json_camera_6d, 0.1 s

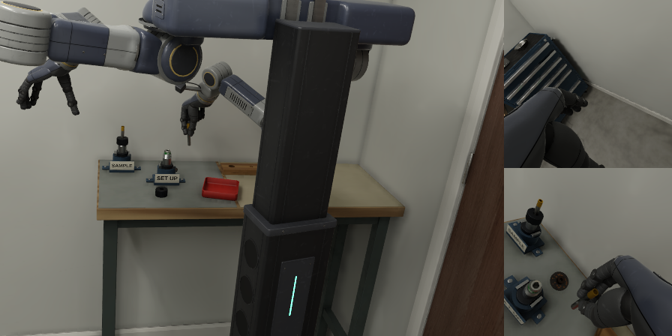R -196 -115 1703, -11 92 37, -53 -37 76, 0, tips 15 43 124, 24 58 126, 6 50 124, -10 43 56, -22 42 50. L -476 -148 1291, -8 87 49, 96 19 -19, 96, tips 15 12 123, 21 -106 124, 4 -106 125, -13 -107 122, -28 -104 102. Base. Camera 704, 11 -92 -37
{"right": {"position": [-0.196, -0.115, 1.703], "rotation": [-0.839, 0.109, -0.533, -0.532, -0.367, 0.763], "gripper": 0.000, "thumb": [0.015, 0.043, 0.124], "index": [0.024, 0.058, 0.126], "middle": [0.006, 0.050, 0.124], "ring": [-0.010, 0.043, 0.056], "little": [-0.022, 0.042, 0.050]}, "left": {"position": [-0.476, -0.148, 1.291], "rotation": [0.259, -0.460, 0.849, 0.963, 0.195, -0.189], "gripper": 0.096, "thumb": [0.015, 0.012, 0.123], "index": [0.021, -0.106, 0.124], "middle": [0.004, -0.106, 0.125], "ring": [-0.013, -0.107, 0.122], "little": [-0.028, -0.104, 0.102]}, "base": [0.000, 0.000, 0.000]}

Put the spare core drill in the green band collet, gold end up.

{"right": {"position": [-0.234, -0.109, 1.681], "rotation": [-0.839, 0.107, -0.534, -0.532, -0.369, 0.762], "gripper": 0.000, "thumb": [0.016, 0.050, 0.121], "index": [0.023, 0.051, 0.123], "middle": [0.006, 0.048, 0.123], "ring": [-0.011, 0.042, 0.056], "little": [-0.021, 0.041, 0.051]}, "left": {"position": [-0.476, -0.148, 1.291], "rotation": [0.260, -0.459, 0.850, 0.962, 0.195, -0.189], "gripper": 0.096, "thumb": [0.015, 0.012, 0.123], "index": [0.021, -0.106, 0.124], "middle": [0.004, -0.106, 0.125], "ring": [-0.013, -0.107, 0.122], "little": [-0.028, -0.104, 0.102]}, "base": [0.000, 0.000, 0.000]}
